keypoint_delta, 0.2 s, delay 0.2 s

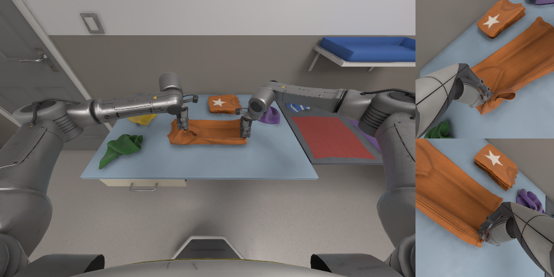R 190 533 496, 0 94 -34, 0 34 94, 0, tips 19 52 132, 26 57 136, 4 50 133, -11 51 132. L -114 472 494, 0 94 -34, 0 -34 -94, 0, tips 19 -51 133, 27 -54 136, 4 -47 132, -11 -50 131. Base. Head 0 48. Camera 1342, 0 75 67, 100 0 0

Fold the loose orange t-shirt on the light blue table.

R500501506501497496501498496t504533480i494476488m501492496r500501500 L500502513500497492500501500t504465479i490525487m502505497r500498501 B500500500
